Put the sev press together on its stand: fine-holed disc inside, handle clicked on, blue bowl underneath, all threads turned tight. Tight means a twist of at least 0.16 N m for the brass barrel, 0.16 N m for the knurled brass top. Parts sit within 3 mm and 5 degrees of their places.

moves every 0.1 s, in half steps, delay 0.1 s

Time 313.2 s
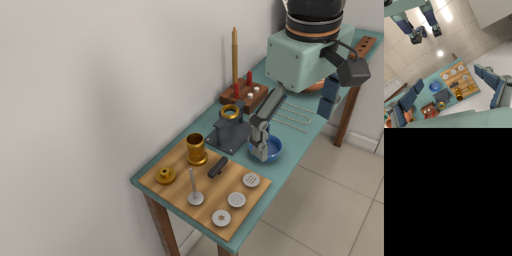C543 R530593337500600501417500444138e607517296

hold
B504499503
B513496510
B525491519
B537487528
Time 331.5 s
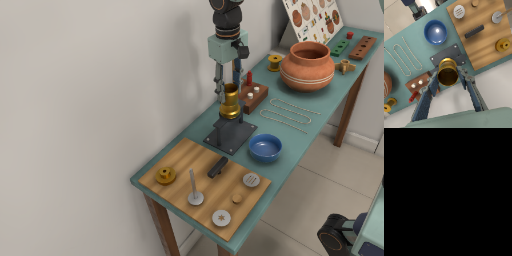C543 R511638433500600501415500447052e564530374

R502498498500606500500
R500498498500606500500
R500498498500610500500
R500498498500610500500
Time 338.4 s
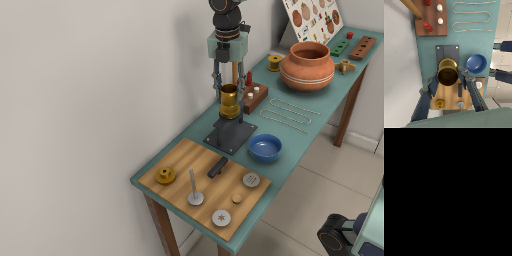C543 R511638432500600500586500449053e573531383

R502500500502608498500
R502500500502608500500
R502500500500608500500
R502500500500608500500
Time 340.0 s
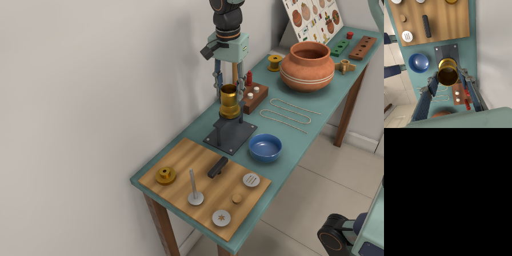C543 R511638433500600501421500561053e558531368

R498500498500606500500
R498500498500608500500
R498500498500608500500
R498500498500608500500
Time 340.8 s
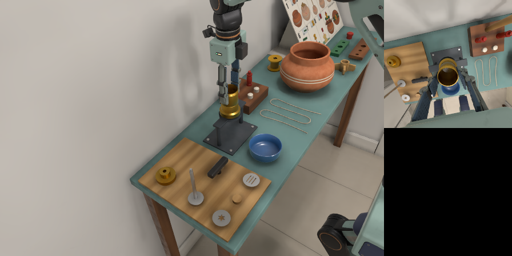C543 R512639433501600500565499576053e548534361

R498498500500532500500
hold
hold
R498498500502498500511
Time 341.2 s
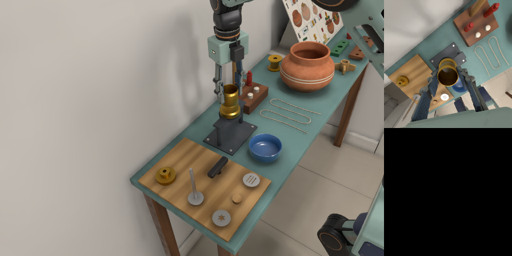C543 R512639433501600500586499551053e545536358

hold
R500500500
hold
R502502502500494500500
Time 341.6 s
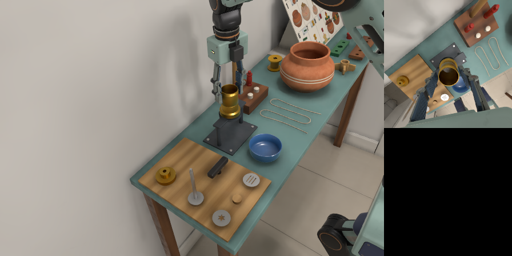C543 R511638432501600501586499552064e545536358

R502500500498462500500
R500500500498426500500
R500500500500404500500
R500500500500396500500
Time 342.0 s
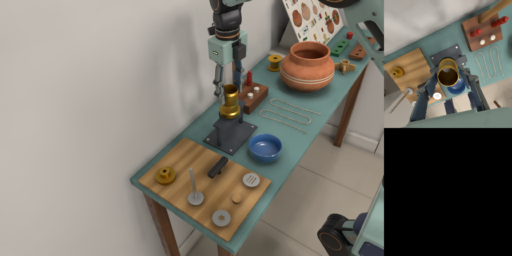C543 R511639433501600500567500574064e547535360

R500500500500394500500
R500500502500390500500
R500500500500392500500
R500500500500392500500
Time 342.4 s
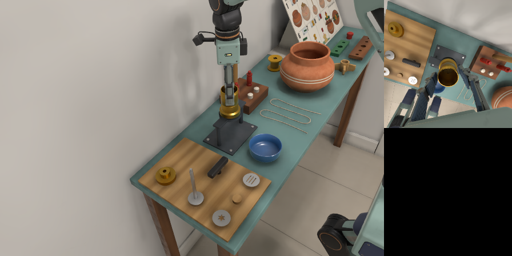C543 R511639433501600501495500600064e552533364

R500498500500390500500
R502498500498392500500
R500500500498392500500
R500500500500394500500
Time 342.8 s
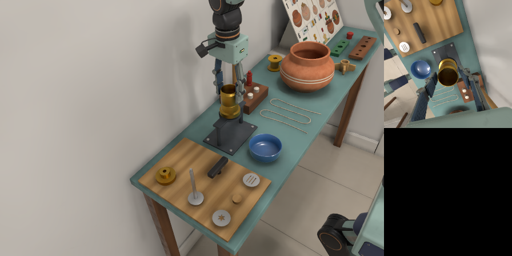C543 R511638433501600500423500563064e557531367

R500500500500392500500
R500500500500390500500
R500500500500390500500
R500500498500392500500
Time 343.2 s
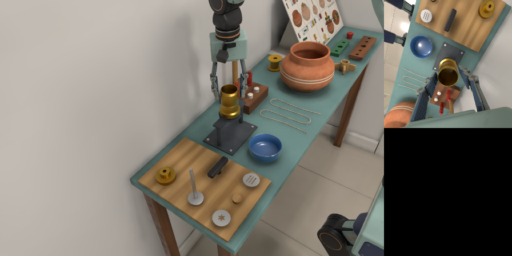C543 R511638433500600501401501488064e561530371

R500500500500392500500
R500502500498392500500
R500500500498390500500
R502500500500394500500
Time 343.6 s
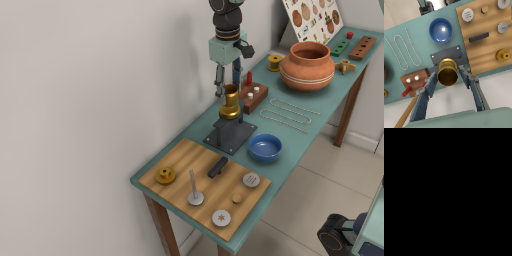C543 R511638433500600500442500419064e565530374

R502500500500394500500
R500500500500392500500
R500500500500392500500
R500500500500392500500
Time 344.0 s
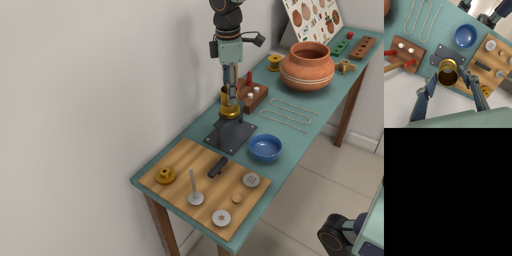C543 R511638433500600500518500402064e568530378

R500502500500392500500
R500502500500390500500
R500500500500392500500
R500498500500392500500
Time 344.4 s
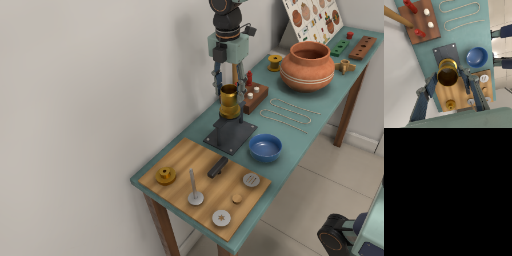C543 R511639433500600500584500446064e572531382

R500500500500394500500
R500500500500396500500
R500500500500398500500
R500500500500414500481
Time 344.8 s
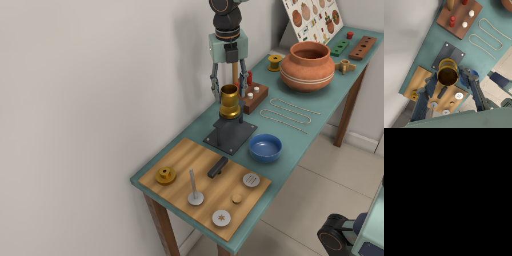C543 R511638433501600501597499524064e576532386

R502500500498448500500
hold
hold
hold
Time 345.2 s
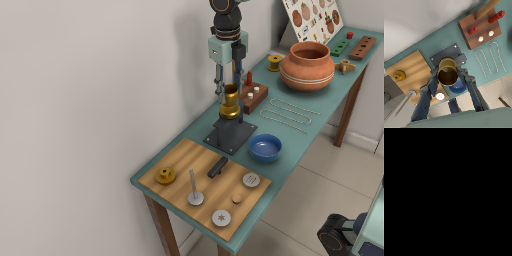C543 R511638432500600500579500562053e578533388

hold
R500500502500506500500
R500500502500540500500
R500502502502576500500
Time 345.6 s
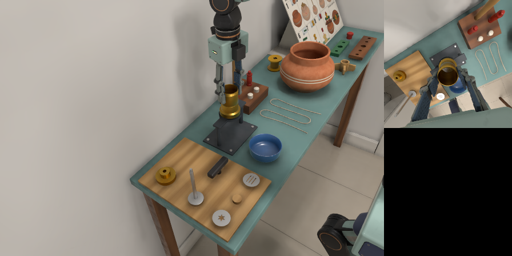C543 R511638432500600500580500560053e578533388

R500502502502596500500
R500502502500606500500
R500502502500610500500
R502500502502612500500
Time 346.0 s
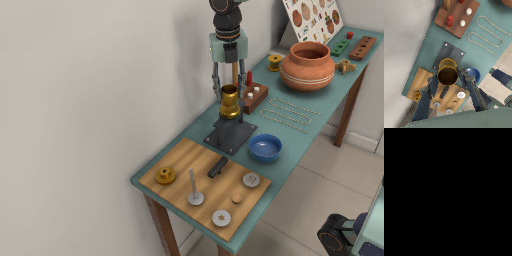C543 R511638432500600500600500498053e575532384

R502500502502610498500
R502500502500610498500
R502500502500610500500
R502500502500610498500
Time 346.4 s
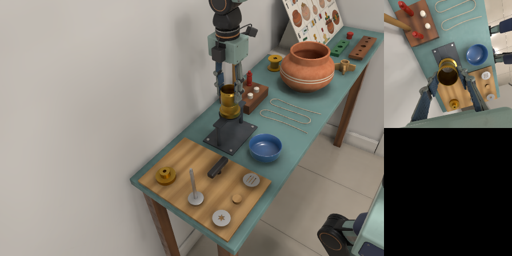C543 R511638432500600500566500425053e571531380

R502500502500610498500
R504500499500610498500
R504500499500610500500
R504500499500610498500
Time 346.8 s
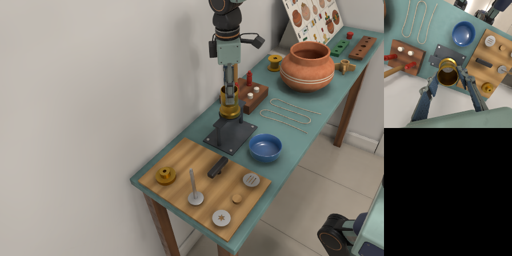C543 R511639433500600500489500401053e567530377

R504500499500610498500
R502500498500612498500
R502500498500610500500
R502500498500608500500
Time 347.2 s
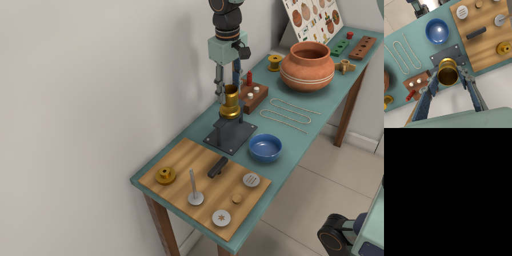C543 R511639433500600500419500441053e563530373

R502500498500612500500
R502500498500610500500
R499500496500608500500
R499500496500610500500
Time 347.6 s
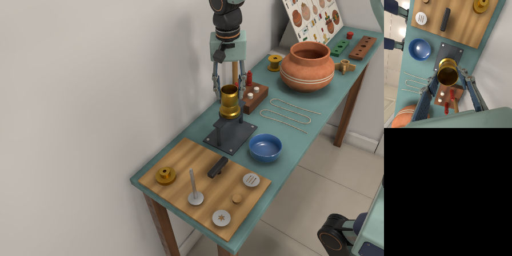C543 R511639433500600501402500519053e559531370

R499500496500610500500
R498500498500608500500
R498500498500610500500
R498500498500608500500
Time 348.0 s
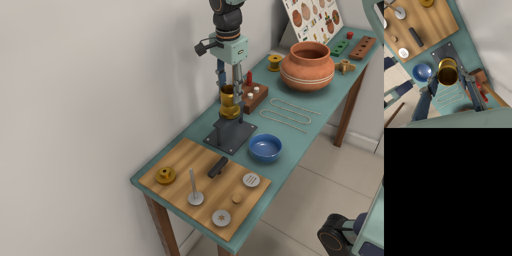C543 R512639433501600500449500586053e555532366

R498500498500608500500
R498500498500608500500
R496500499500608500500
R496500501500604500500
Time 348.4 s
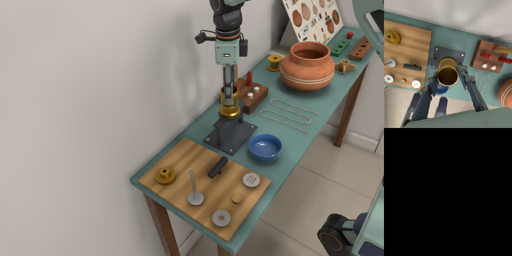C543 R512639433501600500529500596053e550534362

R496500501502584502500
R498500500502558502500
R500500498500538500500
R500500498500528500500e484510491
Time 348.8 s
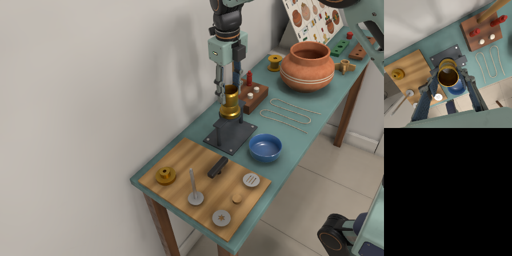C543 R511639433500600501578499562052e546535359

R500500498500516500500
R500500498498508500500
hold
hold
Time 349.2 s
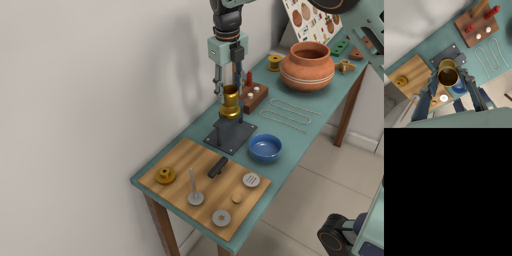C543 R511639433501600501585499553053e544536357

R500500498500504500511
hold
hold
hold
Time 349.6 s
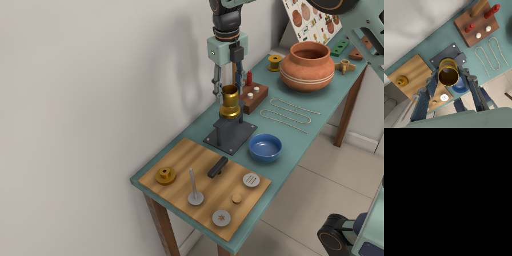C543 R511639432501600501585499552064e544537357

R500488502e499500496
R500466500e498498486
R497454492500494500471e502492479
R492454479500484500500e510486478
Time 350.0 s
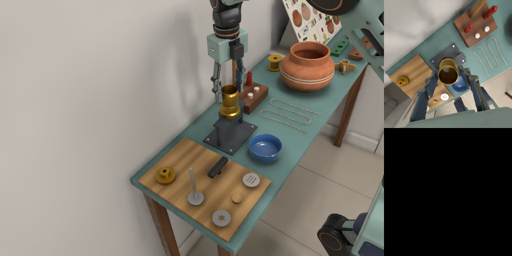C543 R511636433501600501586499551064e544536356

R485464462500470500500
R474474442500452500500
R464486421498440500500
R457496404498432498500
